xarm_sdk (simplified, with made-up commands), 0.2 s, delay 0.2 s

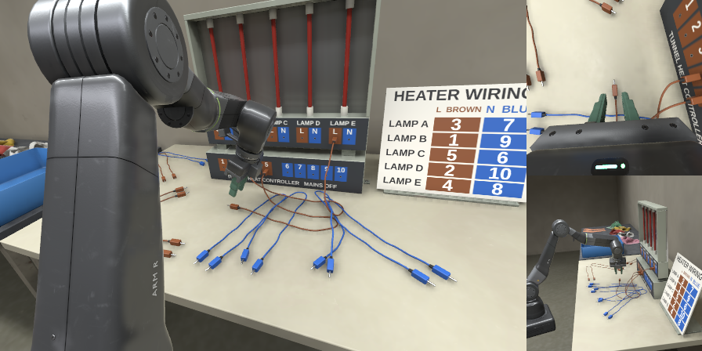R 670 -38 74, 18 38 -91, 90 -44 0, 27. Base. Camera 45 -176 430, 89 8 -45, 5 -99 -9
arm.set_servo_cartesian([669.7, -37.6, 73.9, -179.9, -25.1, 64.2])
arm.set_gripper_position(208)
base.move(0.0, 0.0, 0.0)

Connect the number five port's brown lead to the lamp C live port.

arm.set_servo_cartesian([672.1, -31.6, 45.3, -179.9, -25.1, 64.6])
base.move(0.1, 0.0, 0.0)
